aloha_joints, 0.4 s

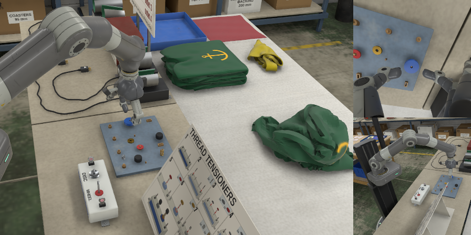R joints -29 55 35 81 -50 62 -66, 459 507 920, -2 2 -100, -51 86 3, 48, tips 0 -37 159, 30 124 157, 0 35 161, -30 124 157. Torso joints 820. Base. Camera 604 -798 1872, 2 81 -59, 100 1 5
[-0.507, 0.964, 0.605, 1.420, -0.873, 1.090, -1.153, 0.32, 0.000, -0.037, 0.159, 0.030, 0.124, 0.157, 0.000, 0.035, 0.161, -0.030, 0.124, 0.157, 0.820, 0.000, 0.000, 0.000]

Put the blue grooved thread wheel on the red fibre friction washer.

[-0.502, 0.978, 0.601, 1.437, -0.874, 1.042, -1.131, 0.32, 0.000, -0.037, 0.159, 0.030, 0.123, 0.158, 0.000, 0.035, 0.161, -0.030, 0.124, 0.157, 0.820, 0.000, 0.000, 0.000]
